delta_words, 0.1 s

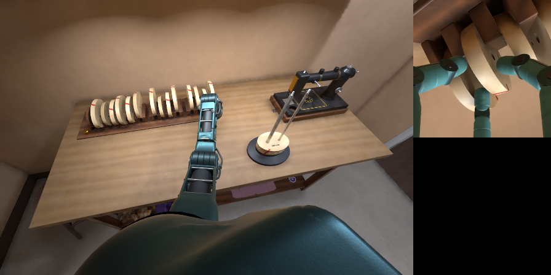R 8 613 666, -19 50 84, -56 -76 33, 37, tips 0 -27 153, 23 13 153, -23 13 153. Base. Head -36 54. Camera 695, 0 81 59, 100 0 0

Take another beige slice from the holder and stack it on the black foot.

R left 1 up 1 near 1 open 1t500500500i501500500m500500500 B500500500
